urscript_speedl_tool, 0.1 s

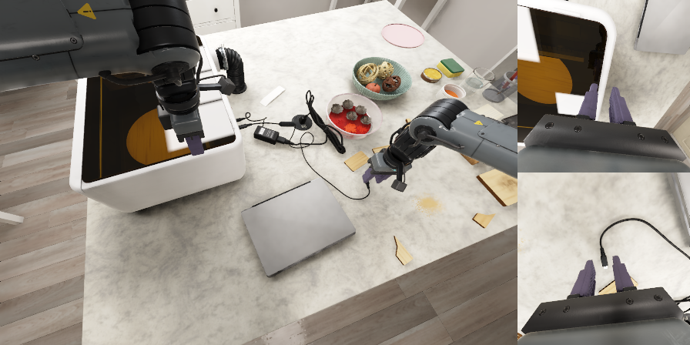R 383 616 289, 0 100 0, -100 0 3, 33. L -146 389 269, -7 100 -4, 31 -2 -95, 24. Base. Camera 655, 0 89 45, 100 0 0

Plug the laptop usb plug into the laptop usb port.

speedl(in_tool([0.002, 0.002, 0.061, 0.01, 0.09, 0.08]), a=5) # right
rq_move(198) # right
speedl(in_tool([0.000, 0.000, 0.000, 0.00, 0.00, 0.00]), a=5) # left
rq_move(189) # left
set_base([0.000, 0.000, 0.00])
